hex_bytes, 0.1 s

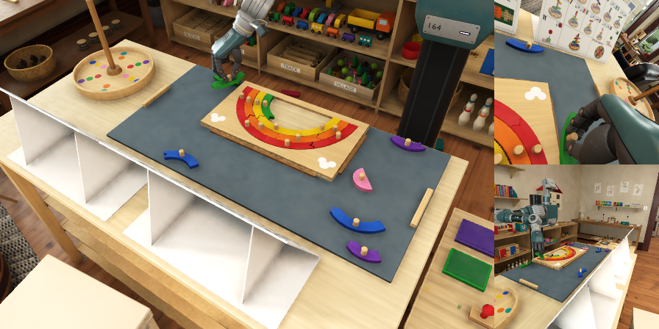R -96 686 1007, 1 100 -1, -96 0 -27, 6, tips 15 34 124, 24 56 126, 7 55 125, -10 40 63, -21 39 57. Base. Camera 780, -4 73 68, 100 6 0

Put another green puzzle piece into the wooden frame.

91572880A7FB80D96FFFF800800800800800800800800800800800800800800800800800800
